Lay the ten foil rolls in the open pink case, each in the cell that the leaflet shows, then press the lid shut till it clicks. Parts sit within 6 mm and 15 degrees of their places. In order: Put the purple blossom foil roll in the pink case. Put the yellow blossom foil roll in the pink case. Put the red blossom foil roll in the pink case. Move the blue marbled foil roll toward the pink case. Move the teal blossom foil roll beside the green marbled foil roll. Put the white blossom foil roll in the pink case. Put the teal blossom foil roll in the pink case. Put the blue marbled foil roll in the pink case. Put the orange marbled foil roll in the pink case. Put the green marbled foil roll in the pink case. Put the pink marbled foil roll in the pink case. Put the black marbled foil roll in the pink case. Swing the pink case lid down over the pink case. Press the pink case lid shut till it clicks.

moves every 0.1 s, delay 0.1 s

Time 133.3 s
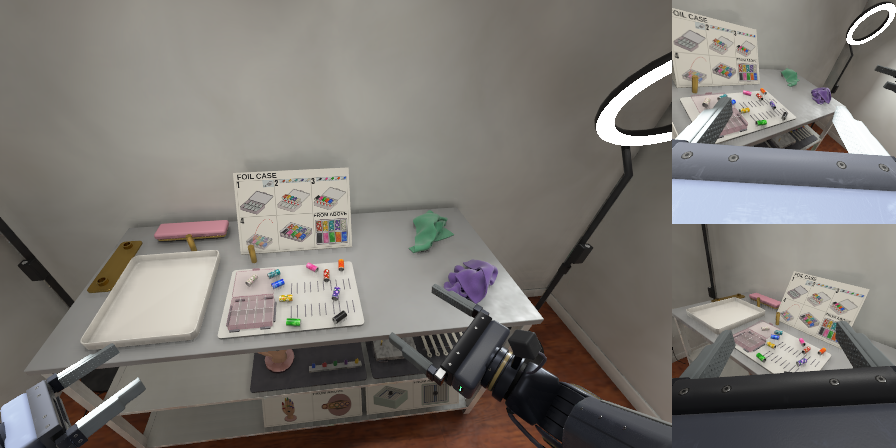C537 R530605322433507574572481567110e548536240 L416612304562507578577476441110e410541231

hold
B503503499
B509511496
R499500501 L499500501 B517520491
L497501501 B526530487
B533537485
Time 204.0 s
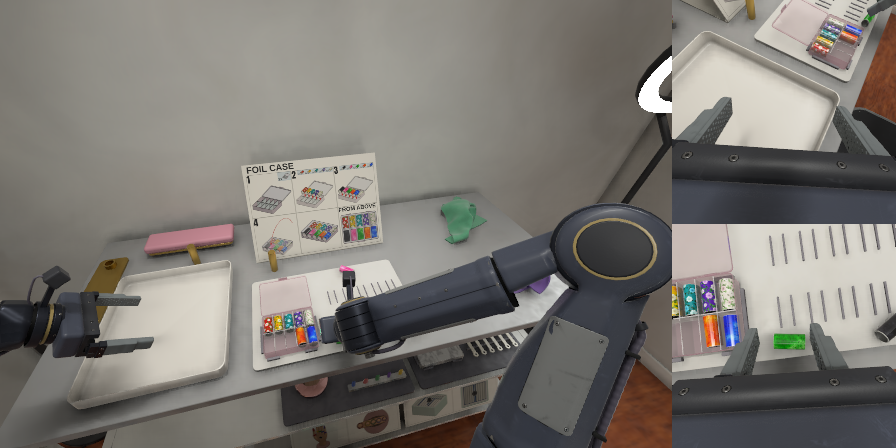C537 R502650343493585553599500513054e569553303 L402626333561564547561500421110e399547248

hold
hold
R500508500500502500500
R501516500500504500500
R501514500
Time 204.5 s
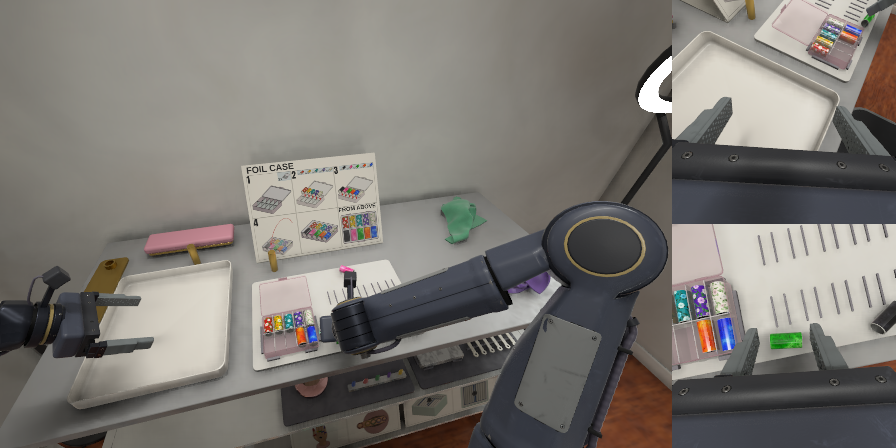C537 R502651343496585552600500508054e567554305 L402626333561564547561500421110e399547248

R501508499501501501482
R501504499
R500502499500500500500
hold
hold
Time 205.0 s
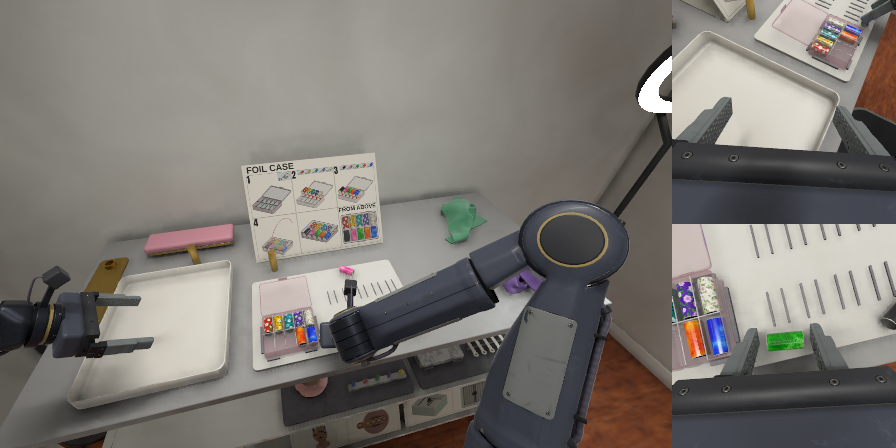C538 R503656343497585553600500506054e566557309 L402626333561564547561500421110e399547248

hold
hold
hold
hold
R501490499
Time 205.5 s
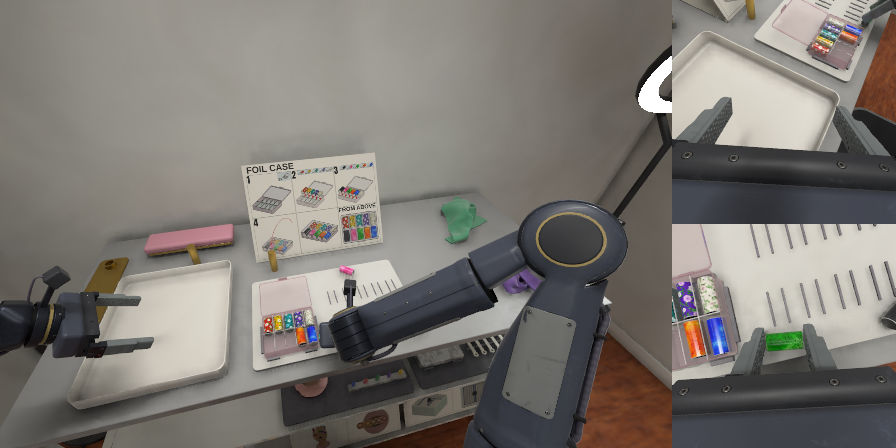C538 R503656343497585553600500506040e565557309 L402626333561564546561500421110e399547248

R500481499500498500500
R493480499500489500500
R485483499500479500500
R480486499501471500500e515498488
R477489498501466501500e517503493
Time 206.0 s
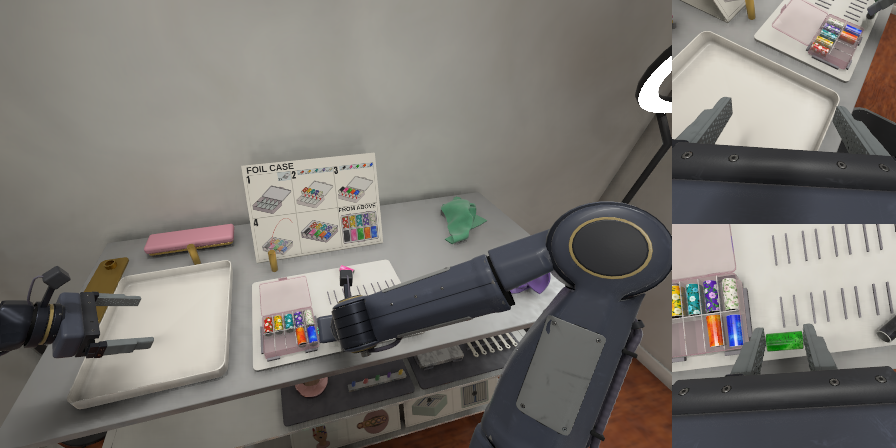C537 R499648343489585551598500522040e569553302 L402626333561564546561500421110e399547248

R476493497501464501500e516508500
R475497497501463501500e516515510
R475499497500463501500e517524520
R477499497500464501500e518534527
R477500496501464501500e517545534
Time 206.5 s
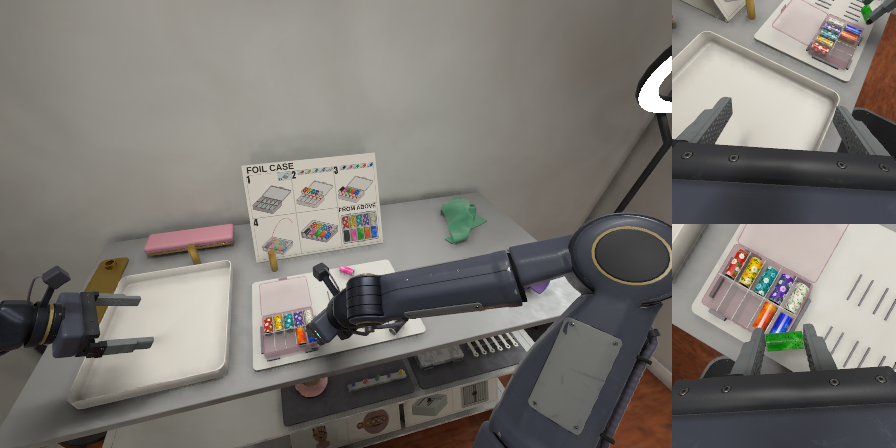C537 R486645342458584534563500578040e577559304 L402626333561564546561500421110e399547248

R477500496501463501500
R477502496500463501500
R478505495500464501500
R482506496501470501500
R486505497501477501500
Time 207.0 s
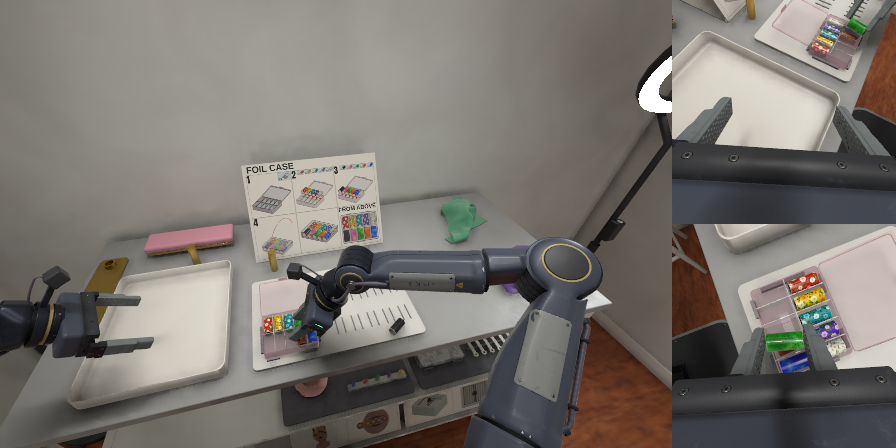C538 R473646340445583499500501600040e581586324 L402626333561564547561500421110e399547248

R493502497500488500500
R498501498500496500500
hold
hold
R501505499
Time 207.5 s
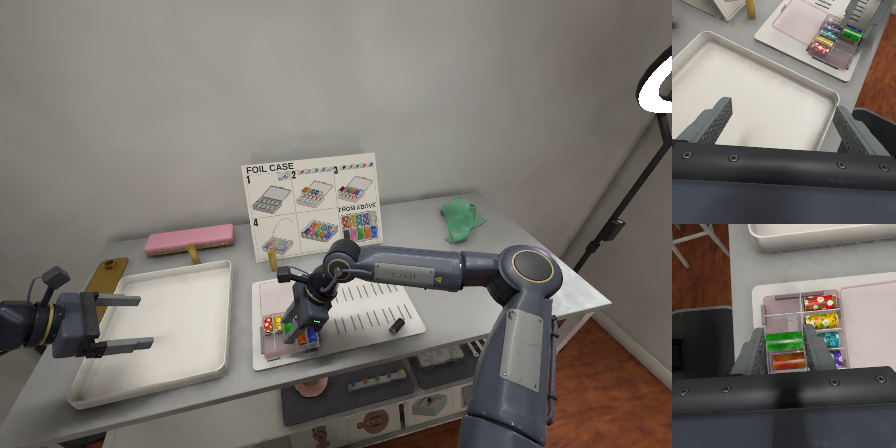C538 R469648339445583487479501598040e577594329 L402626333561564547561500421110e399547248

R501510499
R501510499
R501508499500500500510
R501505500500500500508
R500502500
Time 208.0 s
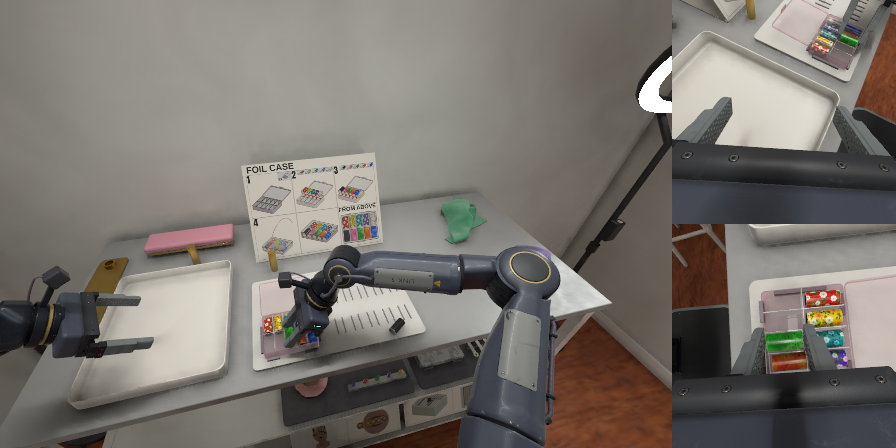C538 R469652339445583488479501598040e578596330 L402626333561564546561500421110e399547248

hold
hold
hold
hold
hold
R506492509500510500500
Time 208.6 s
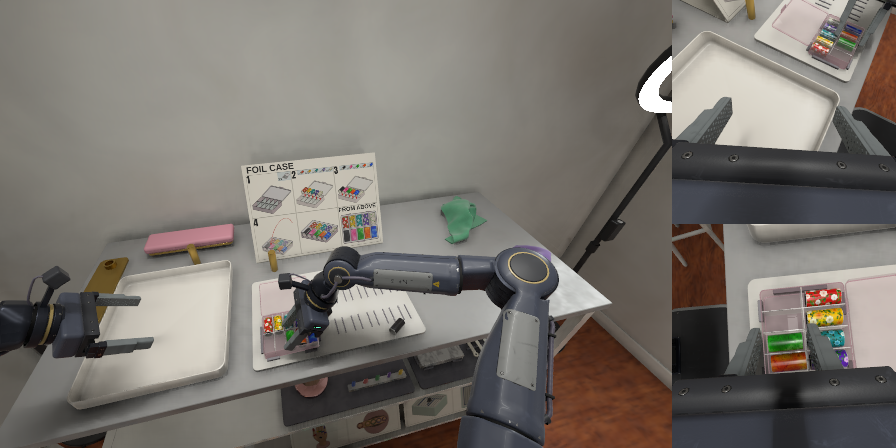C538 R469653339445583488479501598048e577596330 L402626333561564546561500421110e399547248

R512484520500522500506
R517483527501530501500
R519487531501534501500
R520492533500536501500
R520497532500536501500
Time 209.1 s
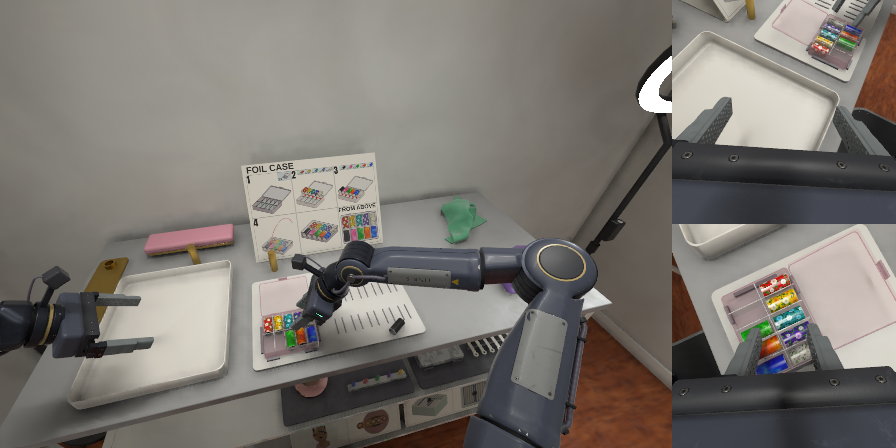C538 R476647351445582511520500598054e582582321 L402626333561564546561500421110e399547248

R520499532501536501500e486465483
R520499531501536501500e482471488
R521499532501536501500e479477493
R522499532501537501500e478484498
R522499531501537501500e478493504
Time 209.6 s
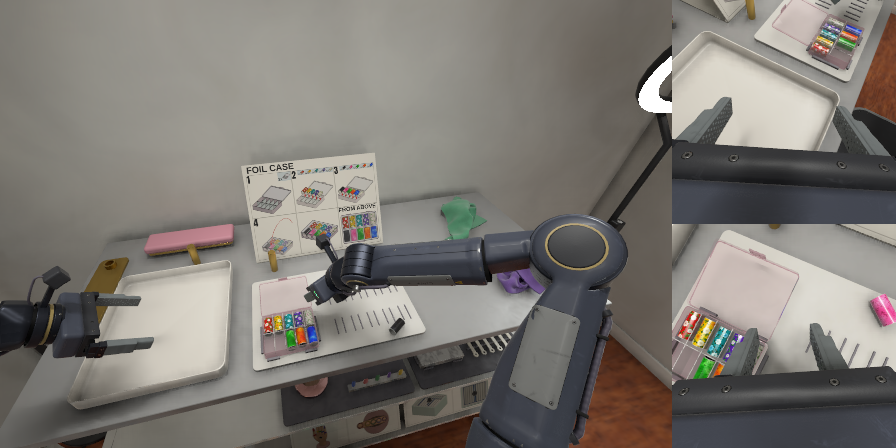C538 R487646369463581545578501563054e574565314 L402627333561564547561500421110e399547248

R522499531502536500500e478499509
R521499531502536500500e477504513
R521500530501537500500
R522503529501537499500
R521507528501536499500
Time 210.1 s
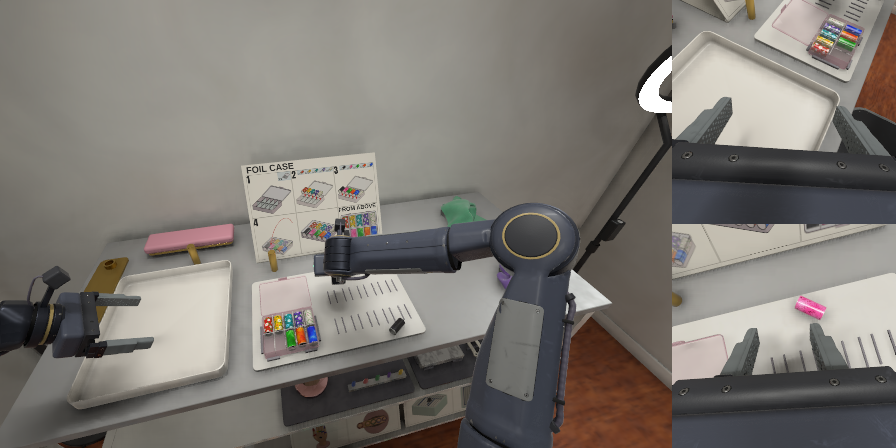C538 R499646386500580560600501499054e562564318 L402626333561564547561500421110e399547248

R518508523501530499500
R514508518501524499500
R508504509500513500500
R503501501500504500500
hold
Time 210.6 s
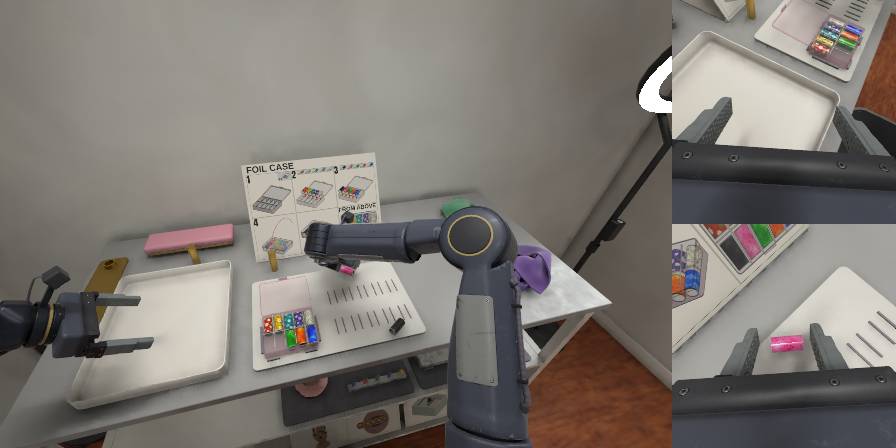C538 R508649397529579554588500452054e551571326 L402626333561564546561500421110e400547248

hold
hold
hold
R500508500500499500500
R501515500
R501514499
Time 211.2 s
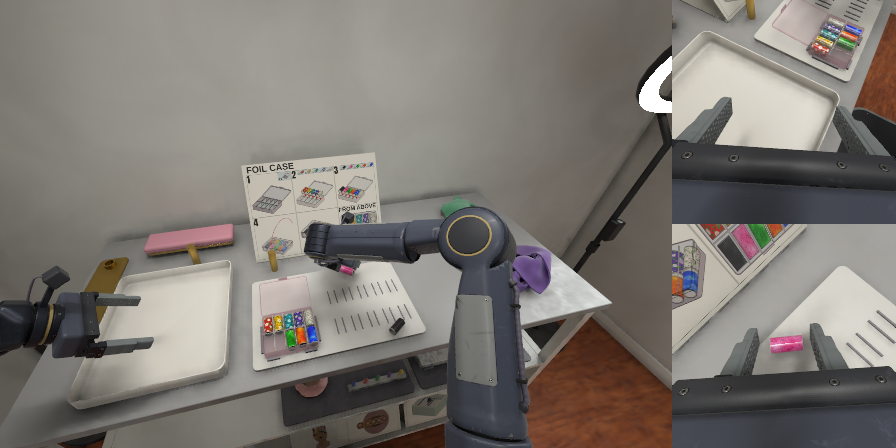C538 R508651397529579554588500452054e550572327 L402626333561564547561500421110e399547248

R501507499500500500482
R501503499
R501501500
R500501499
hold
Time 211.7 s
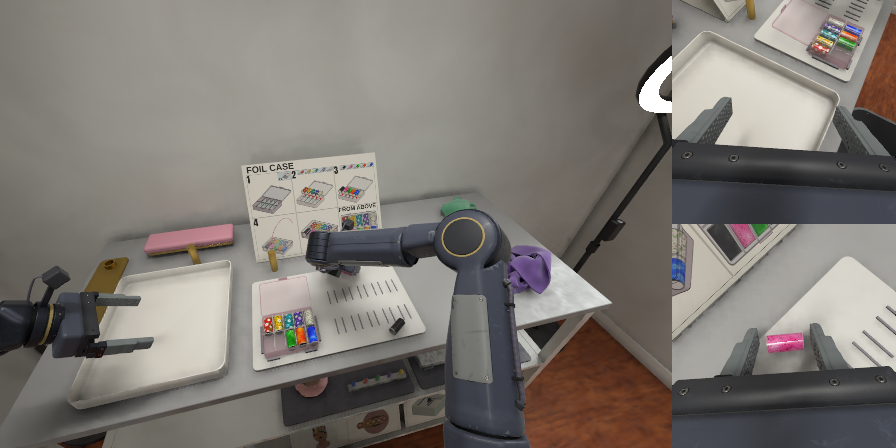C538 R508655397529579554588500452054e550574328 L402626333561564546561500421110e399547248

hold
hold
hold
hold
R501490500
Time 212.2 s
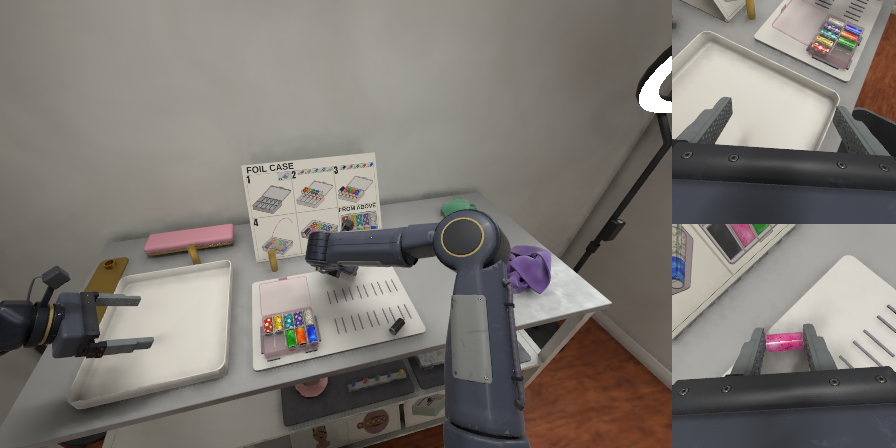C538 R508655397529579554588500452040e550574328 L402626333561564546561500421110e399547248

R500481498500498500500
R493478490500489501500
R486479481500479501500
R481482474499471500500e524483483
R478486470499467500500e526487483
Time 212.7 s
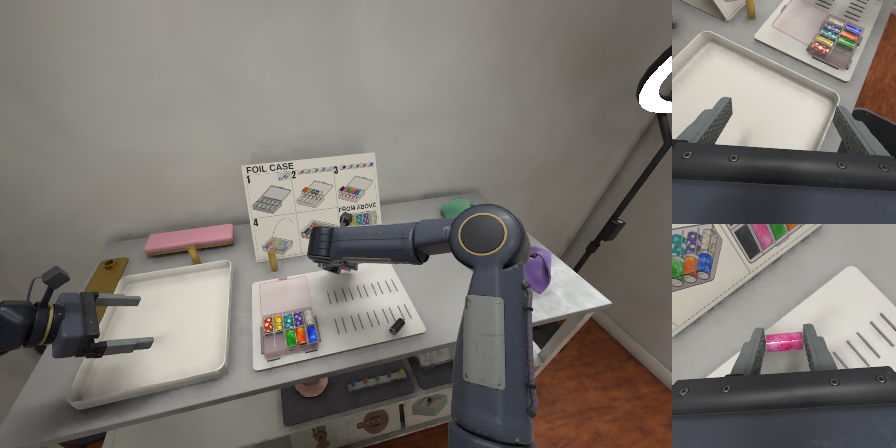C538 R504647393519579558595501468040e554567323 L402626333561564546561500421110e399547248

R476492468499464500500
R476498468498464500500
R475500467498463500500
R475500467499464501500
R476499466499464501500
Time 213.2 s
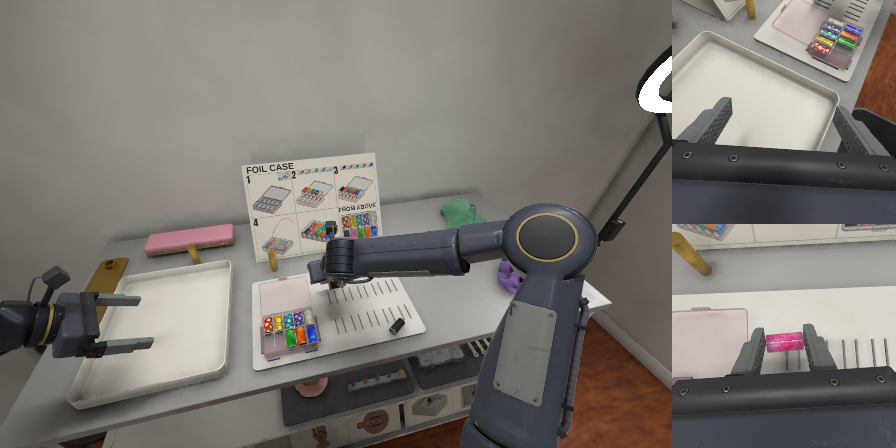C538 R491643377481580556594499533040e567562314 L402626333561564546561500421110e399547248

R477500466498464500500e520514503
R476500466499464499500e519523511
R476500466499464499500
R477500466499464500500
R478500466499464500500
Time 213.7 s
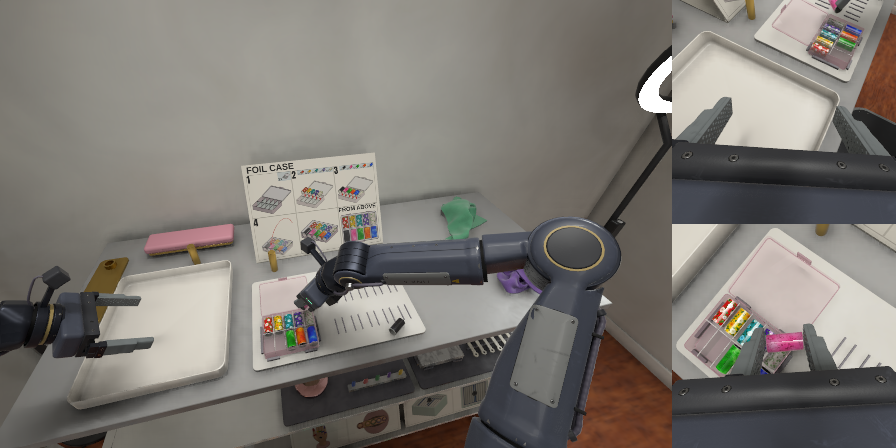C538 R477643358451582530552500585040e576570317 L402626333561564546561500421110e399547248

R478504466499464499500
R478508465500464499500
R481509470500469499500
R486508478500477499500
R493505488500487500500
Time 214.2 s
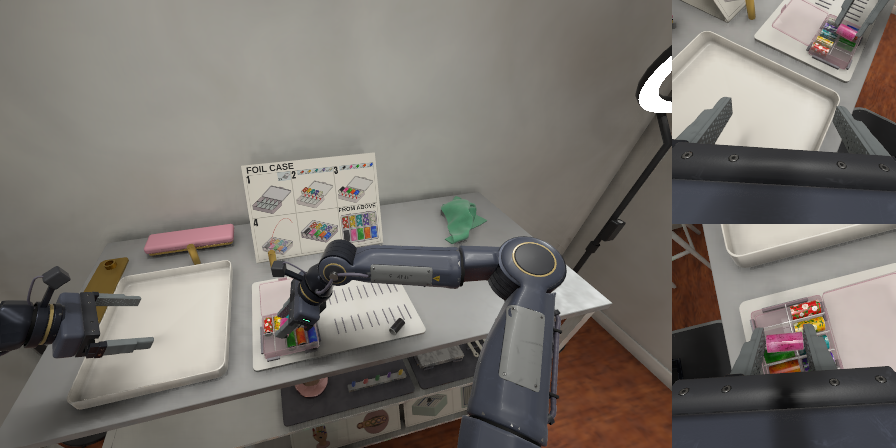C538 R465646341444583494489500599040e574589329 L402627333561564546561500421110e399547248

hold
R501499499
hold
R500500499
R501505499
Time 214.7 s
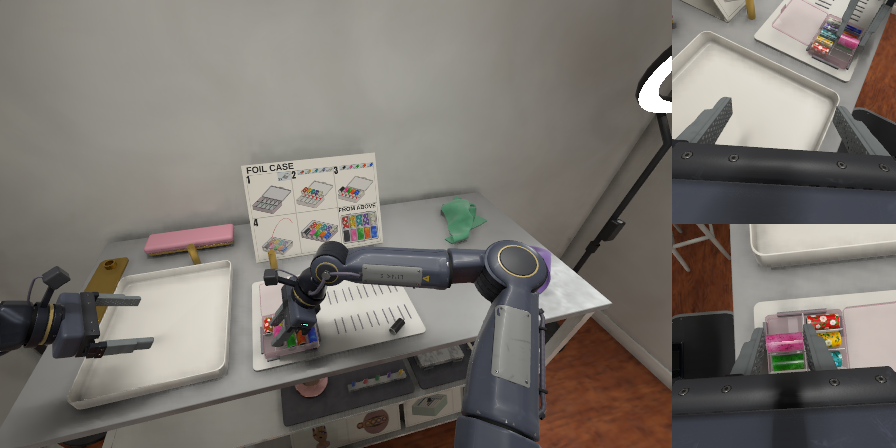C538 R463648338445583487478501598040e572593331 L402626333561564546561500421110e399547248

R501510499
R501511500
R501509500500500500510
R501504499500500500508
R500501499
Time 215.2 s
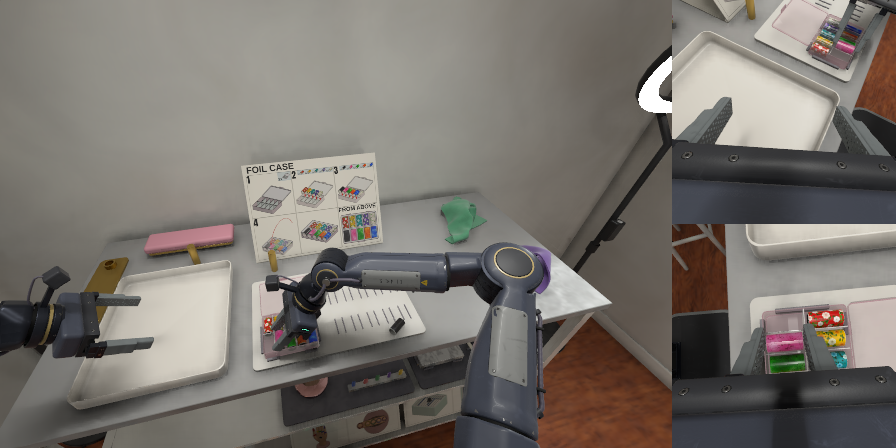C538 R463653338445583487478501598040e572595332 L402627333561564546561500421110e399547248

R500500499
hold
hold
hold
hold
R519492503500507499500
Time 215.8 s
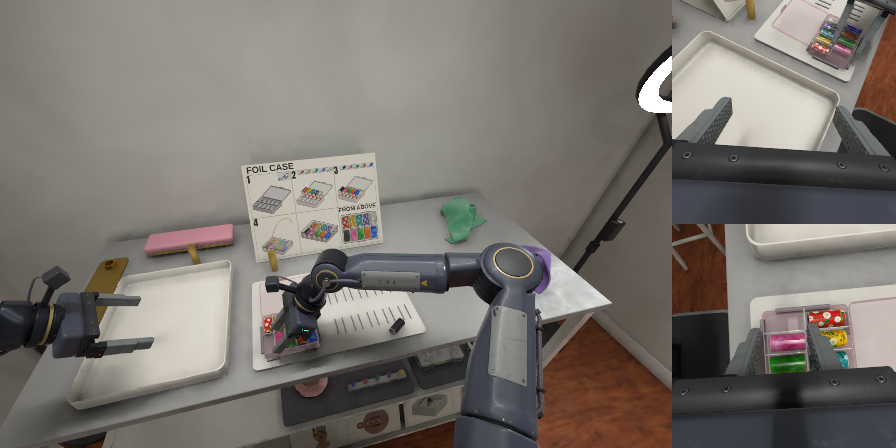C538 R463653338445583487478501598048e572595332 L402627333561564546561500421110e399547248

R538484506501515499506
R551483508501520500500
R557487510500523499500
R560493511499524499500
R560498510499524499500e536481450
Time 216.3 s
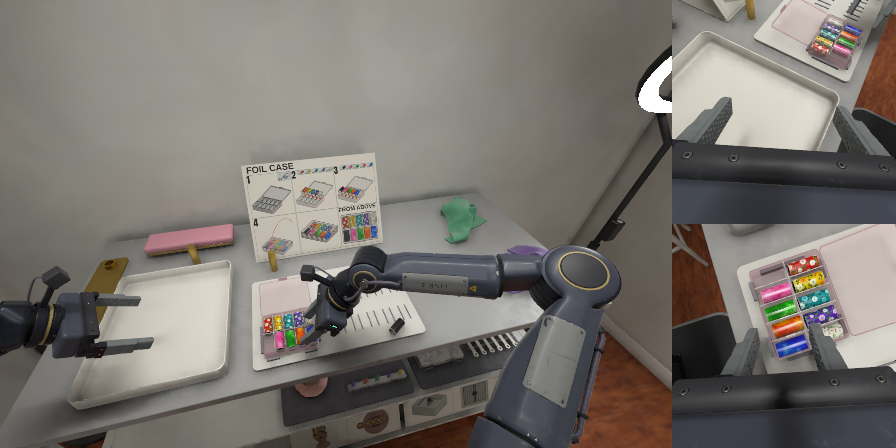C538 R484646341445583504507500600054e589583316 L402626333561564546561500421110e399547248

R560500511500524499500
R561500511500524499500
R561503510499524499500
R560507510499523499500
R552508508500520499500
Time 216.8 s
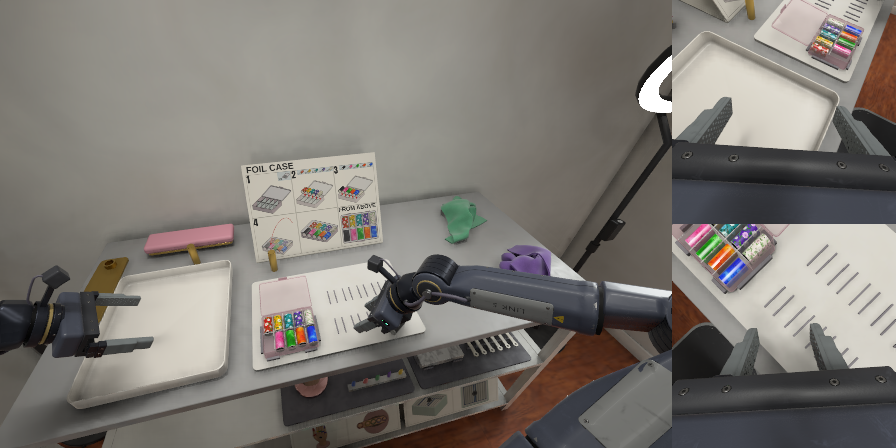C537 R517646347453584526550501586054e604572288 L402626333561564546561500421110e399547248

R539507506500515499500
R520504503500508499500
R507501501
hold
hold
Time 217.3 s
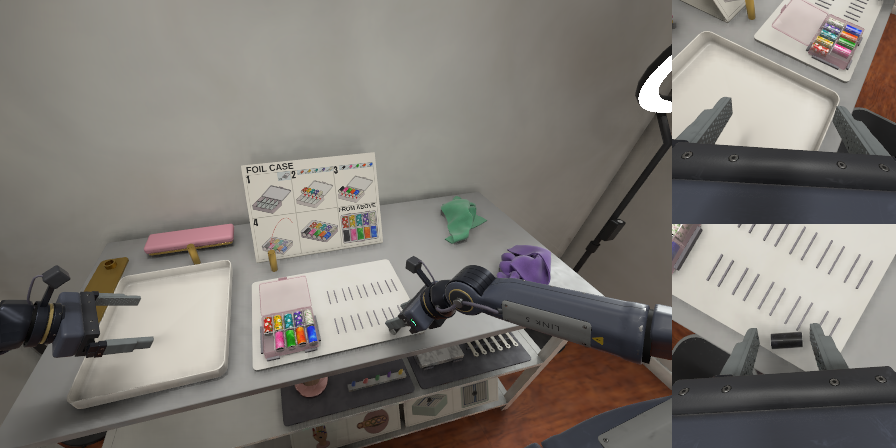C537 R534649350461585536569501573054e606568276 L402626334561564546561500421110e399547248

R499508500500501500500
R499515501
R500513500500501500500
R501507499500501500482
R500504499
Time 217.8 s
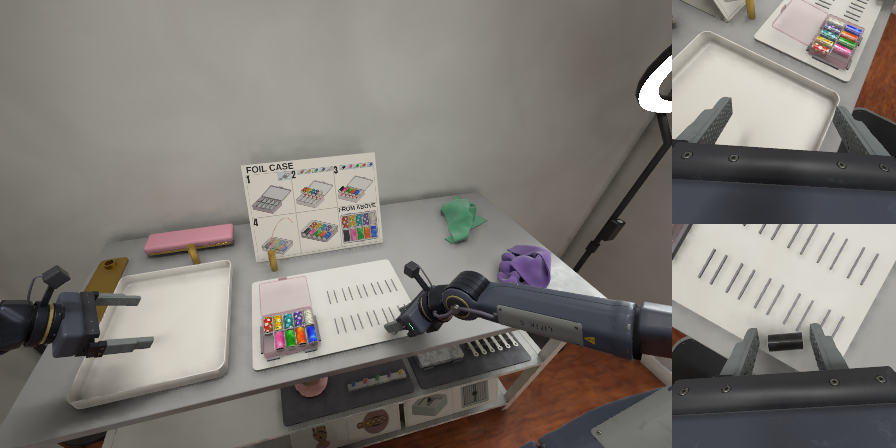C538 R534654350462585536570501572054e605569279 L402626333561564546561500421110e399547248

hold
hold
hold
hold
hold
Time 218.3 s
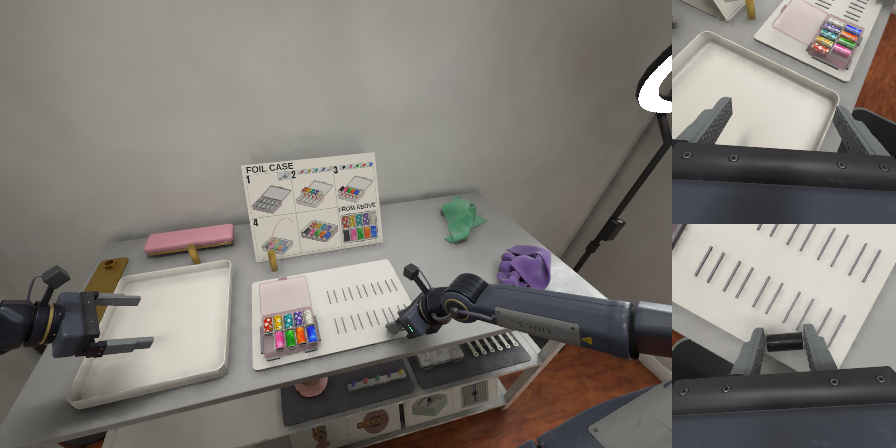C537 R534655350462585536570501571040e605569280 L402626333561564546561500421110e399547248

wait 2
R500491499
R498481499500499500500
R484478496501494500500
R467479493501488500500
R454482491500483501500
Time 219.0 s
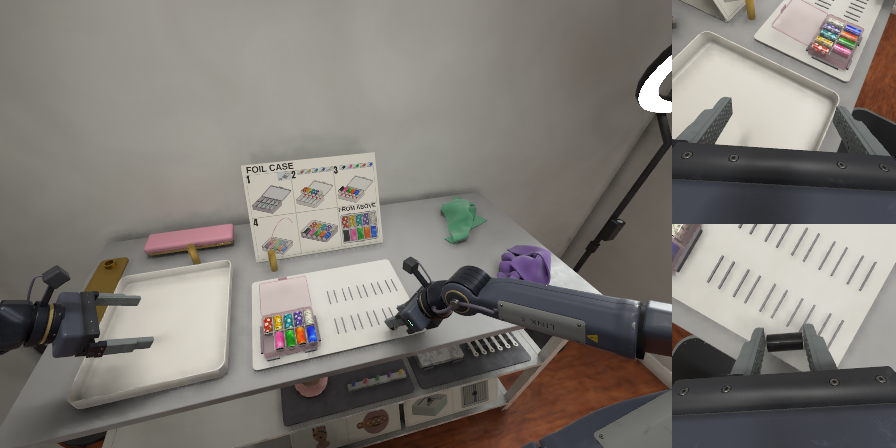C537 R531649350461585535567500574040e605568278 L402626333561564546561500421110e399547248

R447486490500480501500
R444492489501479501500
R445497488501479501500
R445499488500480502500
R445499489500480502500
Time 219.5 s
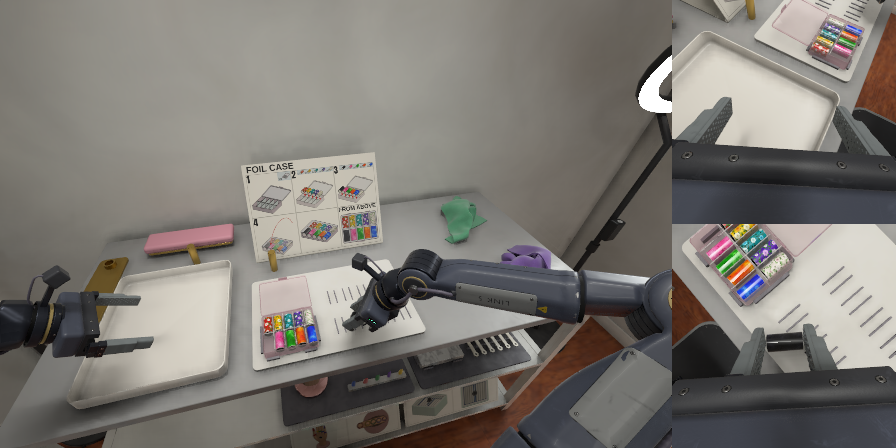C537 R503643345450584520537500593040e599573298 L402626333561564547561500421110e399547248

R445499489500479501500
R444500488500479501500
R446503488500480502500
R447507488501480502500
R454508490501483501500
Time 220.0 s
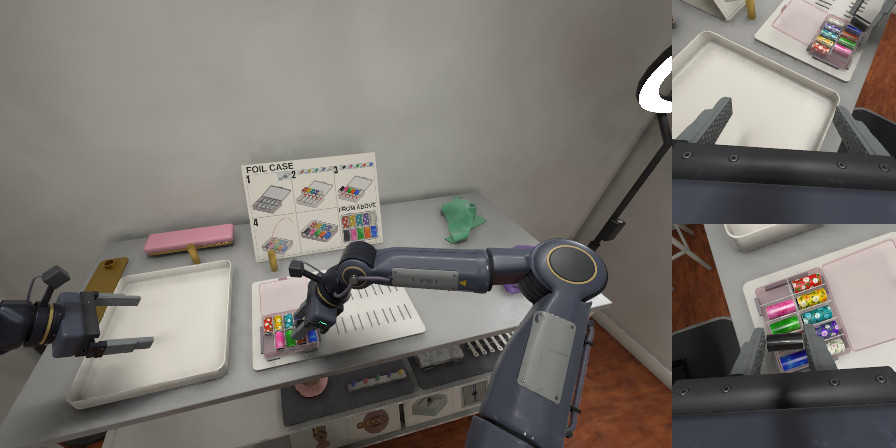C538 R472644339444583498498501600040e581585323 L402626333561564547561500421110e399547248

R466507493500488501500
R483504496500493501500
R496501498
hold
hold
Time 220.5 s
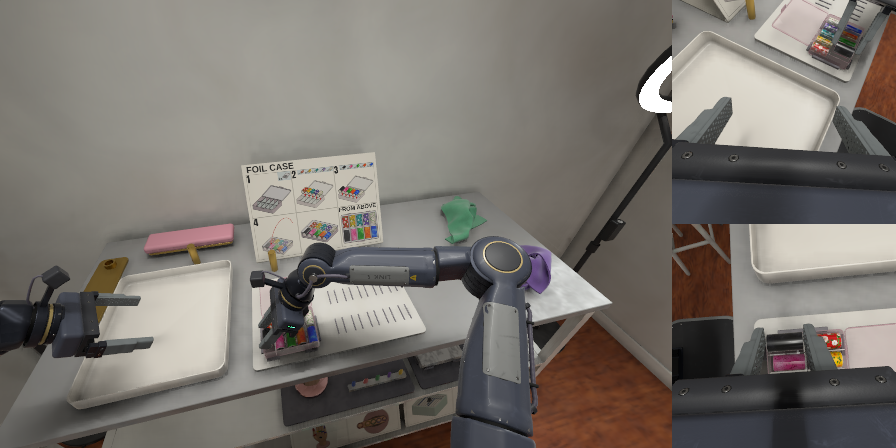C538 R457648336445582487478500598040e567592333 L402626333561564546561500421110e399547248

hold
hold
R501505500
R501510500
R501511499
R501508499500500500510
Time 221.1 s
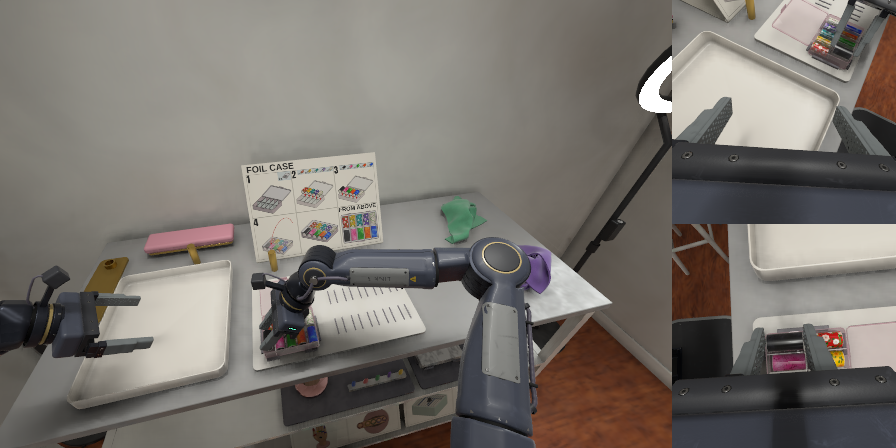C538 R457650336445582487478500598040e567593333 L402626333561564546561500421110e399547248

R501504499500500500508
R501502500
hold
hold
hold
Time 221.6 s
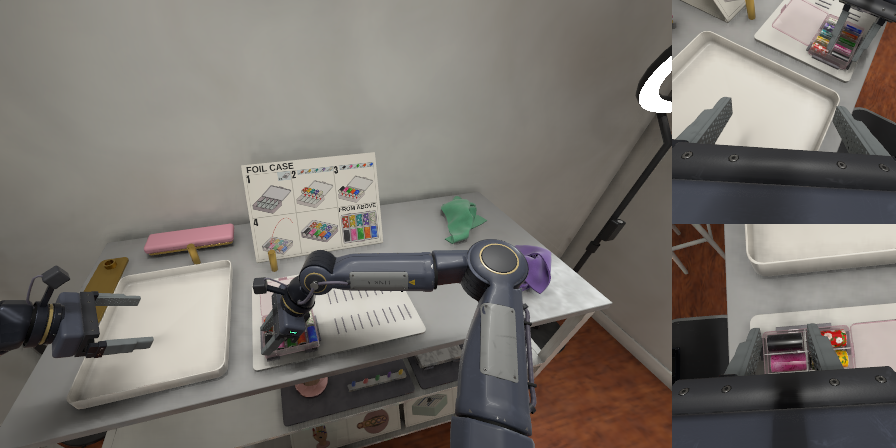C538 R457653337445582487478500598048e567595334 L402626333561564546561500421110e399547248

hold
hold
R510491513500500502500
R520483529499500505460
R528483541498500507460
R531487547498500508460
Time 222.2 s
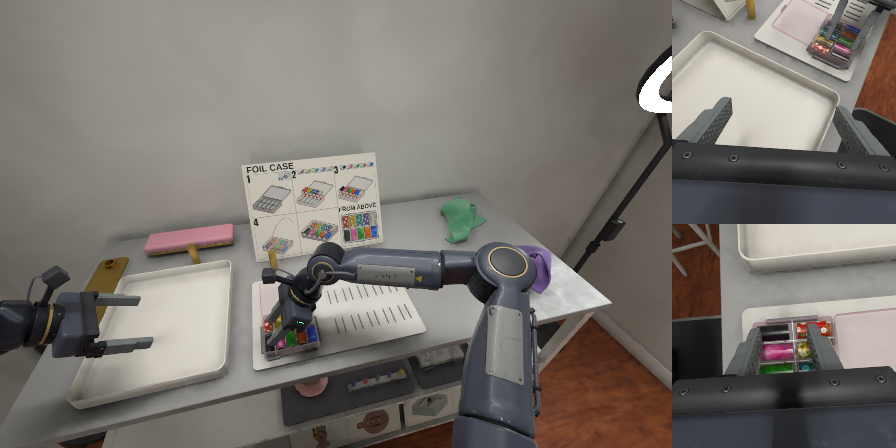C538 R461649343442580487478500598048e572597333 L402626333561564547561500421110e399547248

R532492550498500508500
R532498549498500508463
R532504548498500508500
R530507546499500507500
R526508540499500506500
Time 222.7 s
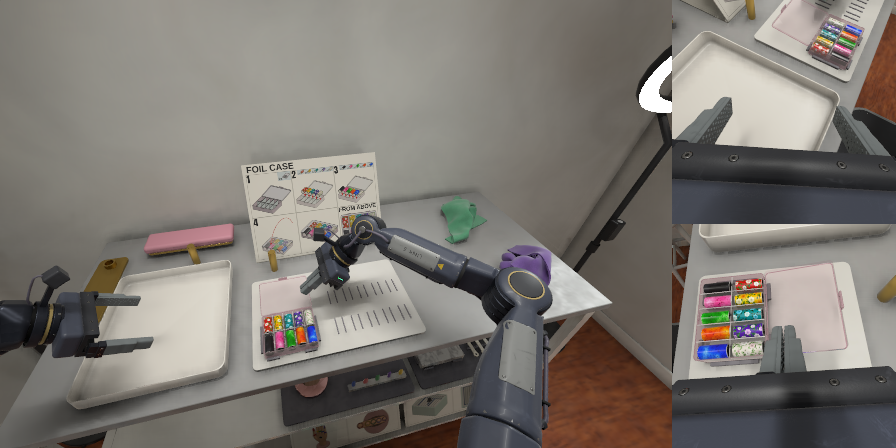C538 R479646369430570484478501598000e581611331 L402626333561564547561500421110e399547248

R520508531499501505500
R511504516
R504501505500500501500
R500499499
hold
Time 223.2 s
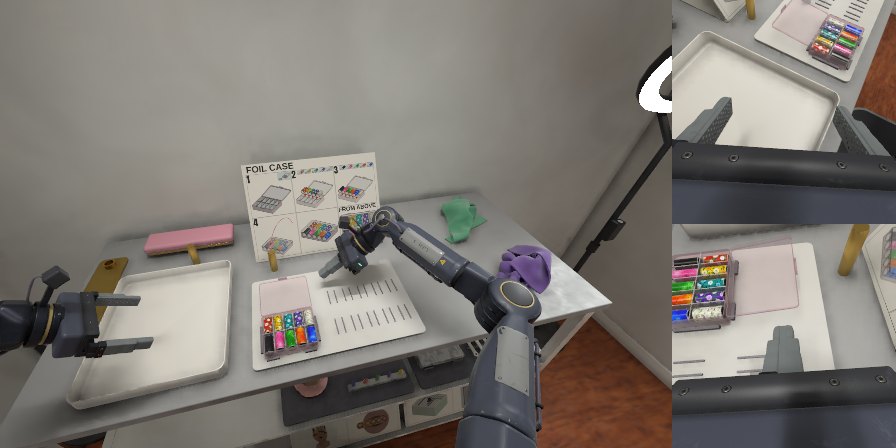C538 R488649383425564483478501598000e580618332 L402626333561564547561500421110e399547248

hold
hold
R489509497
R480518494
R479518493
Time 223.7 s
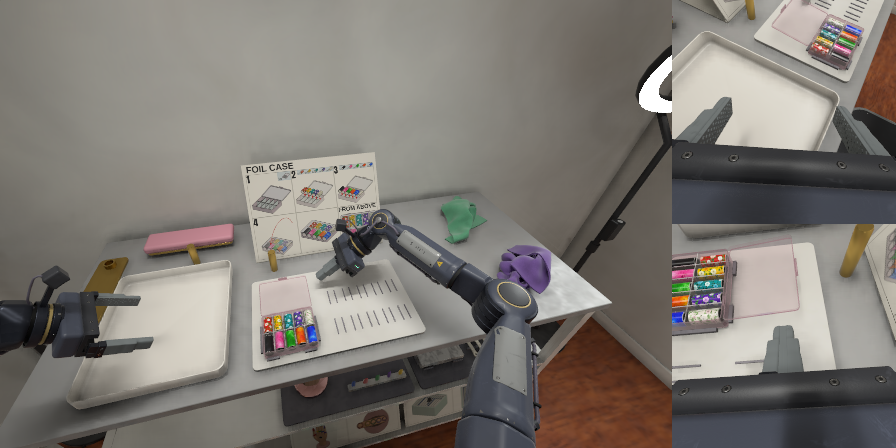C538 R485652382425564483478501598000e580619332 L402626333561564546561500421110e399547248

R483514495
R489507497
R494501497
R497494498
R499489498
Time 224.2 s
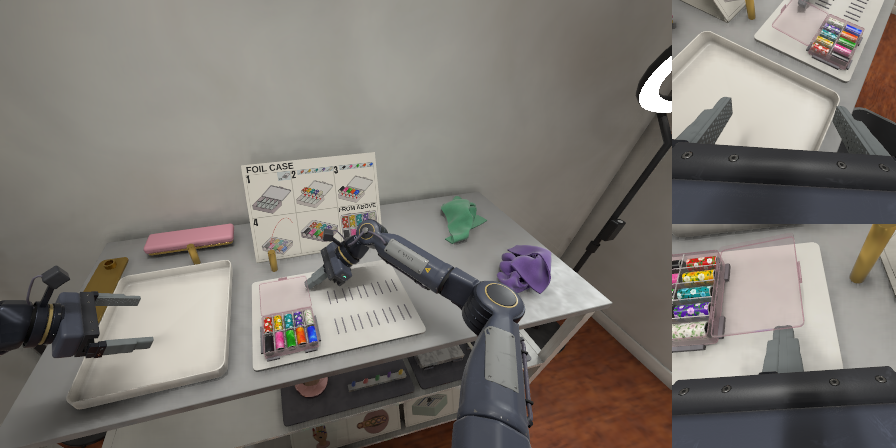C538 R478657380425564483478501598000e576622334 L402626333561564546561500421110e399547248

R501483495
R502478491
R503475486
R502474480
R503478474
